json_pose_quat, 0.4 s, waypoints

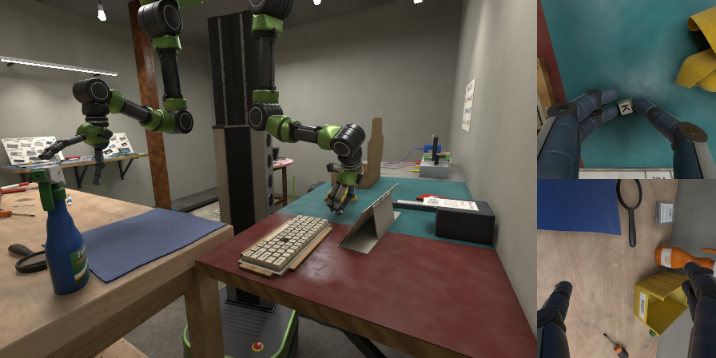R 473 -262 195, 64 -7 -77, 76 -8 64, 126, tips 0 -75 146, 12 74 147, -12 74 147. L 141 449 20, -3 -28 -96, -86 49 -11, 19, tips 0 18 145, 12 -18 147, -12 -17 146. Base. Camera 978 506 296, -92 -33 -21, -33 94 -4
{"right": {"position": [0.473, -0.262, 0.195], "rotation": [0.253, 0.701, 0.627, 0.227], "gripper": 0.126, "thumb": [0.000, -0.075, 0.146], "index": [0.012, 0.074, 0.147], "middle": [-0.012, 0.074, 0.147]}, "left": {"position": [0.141, 0.449, 0.020], "rotation": [0.083, 0.491, -0.860, 0.113], "gripper": 0.019, "thumb": [0.000, 0.018, 0.145], "index": [0.012, -0.018, 0.147], "middle": [-0.012, -0.017, 0.146]}, "base": [0.000, 0.000, 0.000]}

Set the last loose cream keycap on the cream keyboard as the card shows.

{"left": {"position": [0.141, 0.449, 0.019], "gripper": 0.007, "thumb": [0.000, 0.012, 0.145], "index": [0.012, -0.010, 0.147], "middle": [-0.012, -0.012, 0.146]}}
